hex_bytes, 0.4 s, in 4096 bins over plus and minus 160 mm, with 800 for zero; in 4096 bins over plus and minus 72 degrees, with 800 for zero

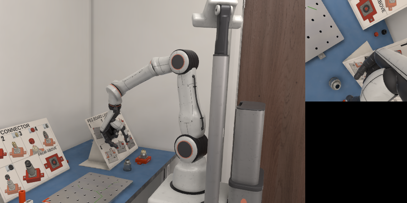R -155 462 1531, 53 83 20, -85 50 19, 29, tips 21 31 176, 22 102 178, 9 61 105, -14 57 94, -31 55 85. Base. Camera 614, 0 15 99, 100 -3 0

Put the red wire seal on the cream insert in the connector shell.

A48A1E5E67CF706917CA1800800800800800800800800800800800800800800800800800800
